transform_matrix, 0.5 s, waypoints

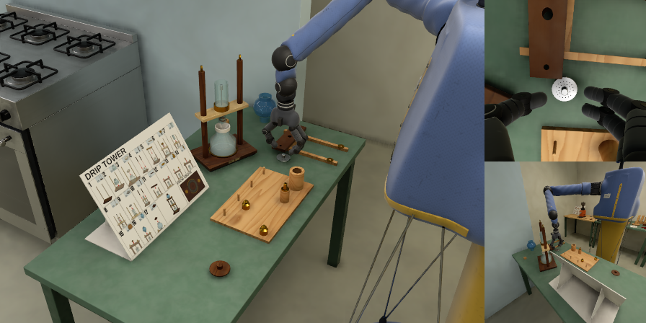R 634 -351 52, -2 0 -100, -100 3 2, 55, tips 0 -40 164, 15 38 165, -15 38 165. Base. Camera 12 1191 1136, 38 -73 -57, -89 -46 0
matrix: -0.032 -0.999 -0.016 0.634 -0.999 0.032 -0.003 -0.351 0.003 0.016 -1.000 0.052; gripper: 0.055; thumb: 0.000 -0.040 0.164; index: 0.015 0.038 0.165; middle: -0.015 0.038 0.165
base: 0.000 0.000 0.000

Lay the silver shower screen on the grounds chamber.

matrix: -0.026 -1.000 -0.009 0.635 -1.000 0.026 -0.005 -0.349 0.005 0.008 -1.000 0.008; gripper: 0.056; index: 0.015 0.038 0.166; middle: -0.015 0.039 0.165
